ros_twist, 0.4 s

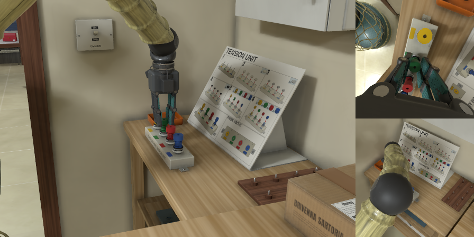R 604 266 49, 0 0 -100, 93 37 0, 24. Camera 700 -866 443, -5 94 -33, 100 5 0

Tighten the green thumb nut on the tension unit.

twist: {linear: {x: 0.000, y: 0.000, z: 0.002}, angular: {x: 0.01, y: 0.01, z: 0.31}}
gripper: {position: 0.039}
